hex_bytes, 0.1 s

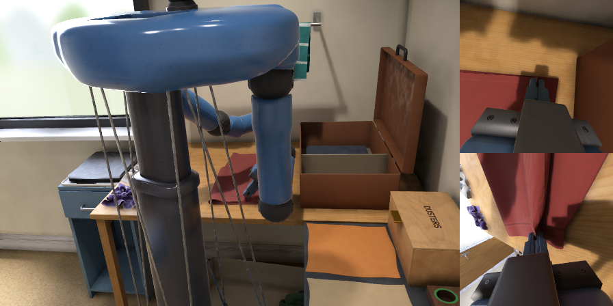R 13 719 1329, -63 76 15, 76 65 -10, 5. L 168 702 1737, 11 85 52, 98 1 -22, 4. Base. Camera 1516, -3 38 92, 100 8 0

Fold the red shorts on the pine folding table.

7FE81980B8217EF800F4F7DD82F8437F77E4801FFF800800800
